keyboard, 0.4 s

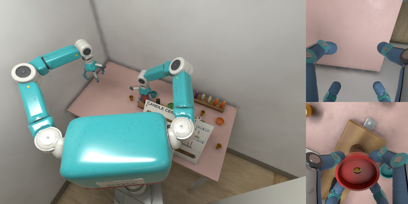R -57 1067 731, 0 100 0, 67 0 75, 51, tips 0 -32 123, 33 0 123, 0 33 123, -32 0 123. L -356 843 737, 0 100 1, 47 1 -88, 78, tips 0 45 123, 45 0 123, 0 -45 123, -45 0 123. Base. Camera 1177, 0 84 54, 100 0 0

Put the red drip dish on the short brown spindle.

R> f15 w1 x15
